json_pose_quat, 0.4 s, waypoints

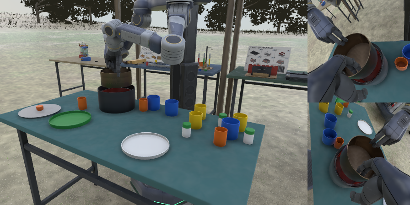R 317 -116 216, -4 -14 -99, 24 96 -15, 42, tips 15 19 124, 24 76 126, 6 76 125, -10 40 66, -22 39 60. L 369 91 217, 4 14 -99, 25 96 15, 42, tips 15 -19 124, 24 -76 125, 6 -76 125, -10 -40 66, -21 -39 60. Base. Camera 724 1114 426, -46 -83 -32, -88 48 0
{"right": {"position": [0.317, -0.116, 0.216], "rotation": [0.009, -0.121, -0.990, 0.074], "gripper": 0.042, "thumb": [0.015, 0.019, 0.124], "index": [0.024, 0.076, 0.126], "middle": [0.006, 0.076, 0.125], "ring": [-0.010, 0.040, 0.066], "little": [-0.022, 0.039, 0.060]}, "left": {"position": [0.369, 0.091, 0.217], "rotation": [0.011, 0.126, 0.989, 0.074], "gripper": 0.042, "thumb": [0.015, -0.019, 0.124], "index": [0.024, -0.076, 0.125], "middle": [0.006, -0.076, 0.125], "ring": [-0.010, -0.040, 0.066], "little": [-0.021, -0.039, 0.060]}, "base": [0.000, 0.000, 0.000]}

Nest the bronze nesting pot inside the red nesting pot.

{"right": {"position": [0.318, -0.124, 0.170], "rotation": [0.010, -0.123, -0.989, 0.086], "gripper": 0.026, "index": [0.022, 0.052, 0.120], "middle": [0.006, 0.055, 0.118], "ring": [-0.010, 0.041, 0.066], "little": [-0.021, 0.040, 0.059]}, "left": {"position": [0.375, 0.102, 0.170], "rotation": [0.012, 0.122, 0.989, 0.087], "gripper": 0.026, "index": [0.022, -0.054, 0.119], "middle": [0.005, -0.054, 0.118], "ring": [-0.010, -0.041, 0.066]}}
